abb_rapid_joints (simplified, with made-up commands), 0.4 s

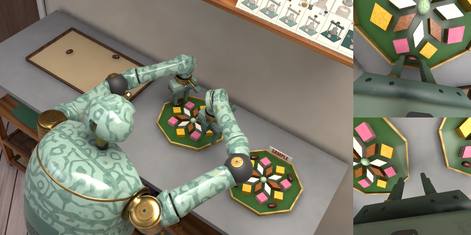R joints 131 27 -99 87 -108 110 28, 595 -124 93, -1 0 -100, -9 -100 0, 44. L joints 107 9 -65 50 120 -135 -20, 699 121 43, -1 1 -100, -95 31 1, 40. Torso joints 121. Base. Camera -329 -685 1377, 52 42 -74, 68 -73 8
T_ROB_R: MoveAbsJ [130.8,26.8,-99.5,87.2,-107.8,110.5,28.1], v10, fine, tool0;
T_ROB_R: g_MoveTo 44.3;
T_ROB_L: MoveAbsJ [106.6,9.1,-64.9,49.9,120.4,-135.0,-20.5], v10, fine, tool0;
T_ROB_L: g_MoveTo 39.9;
Set_torso [121.0];
Set_base [0.0,0.0,0.0];

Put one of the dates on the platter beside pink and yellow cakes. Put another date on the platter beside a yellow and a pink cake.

T_ROB_L: MoveAbsJ [111.5,14.1,-63.2,46.7,126.8,-142.9,-26.2], v200, fine, tool0;
T_ROB_L: g_MoveTo 44.9;
Set_base [0.0,-0.1,0.0];
